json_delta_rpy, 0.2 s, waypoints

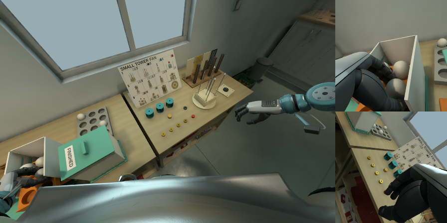R 340 -353 253, 3 2 -100, 51 86 3, 25, tips 15 27 125, 21 67 125, 5 67 125. L 189 505 160, 36 -8 -93, -42 -90 -8, 45, tips 15 -17 125, 21 -76 126, 4 -76 126. Base. Head -3 55. Camera 110 -4 675, 57 -3 -82, -5 -100 0

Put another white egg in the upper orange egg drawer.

{"right": {"grip": 0.27, "thumb": {"thumb_x": 0.1, "thumb_y": -0.3, "thumb_z": -0.8}, "index": {"index_x": 0.0, "index_y": 0.1, "index_z": 0.0}, "middle": {"middle_x": 0.0, "middle_y": 0.1, "middle_z": 0.0}}, "left": {"position": {"x": 0.0, "y": 0.0, "z": 16.5}, "thumb": {"thumb_x": 0.1, "thumb_y": 0.2, "thumb_z": 0.0}, "index": {"index_x": -0.1, "index_y": 0.7, "index_z": 0.0}, "middle": {"middle_x": 0.0, "middle_y": 0.4, "middle_z": -0.1}}, "base": {"forward": -0.2, "left": 0.2, "turn_left": 0.0}}
